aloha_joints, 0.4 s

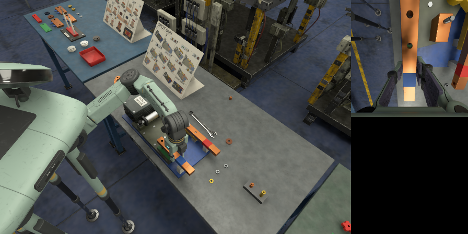R joints 29 106 74 102 -109 -102 -13, 284 -468 115, 0 0 -100, 84 -54 0, 30. Torso joints 613. Base. Camera -184 -598 1005, 60 17 -79, 28 -96 0
[0.510, 1.849, 1.298, 1.780, -1.903, -1.772, -0.219, 0.25, 0.613, 0.000, 0.000, 0.000]

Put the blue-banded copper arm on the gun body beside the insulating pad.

[0.509, 1.840, 1.305, 1.791, -1.895, -1.768, -0.225, 0.15, 0.614, 0.000, 0.000, 0.000]
